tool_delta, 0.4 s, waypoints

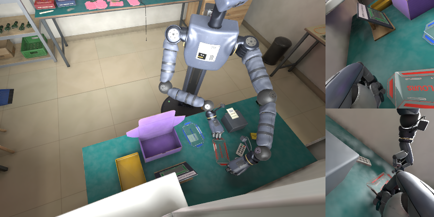R 422 992 433, 17 93 -32, 36 -36 -86, 0, tips 21 44 80, 18 41 122, 6 44 74, -10 41 66, -22 39 60. L 446 972 242, 3 99 12, 87 -8 48, 0, tips 22 -44 80, 17 -48 125, 6 -44 74, -10 -40 66, -22 -39 60. Base. Camera 1784, 5 84 54, 100 -6 0

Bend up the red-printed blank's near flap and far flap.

R499494513502499500500t500500500i500499499m500500500r500500500l500500499 L490491517499501501500t500500500i500500500m500500500r500500500l500500499 B500500500
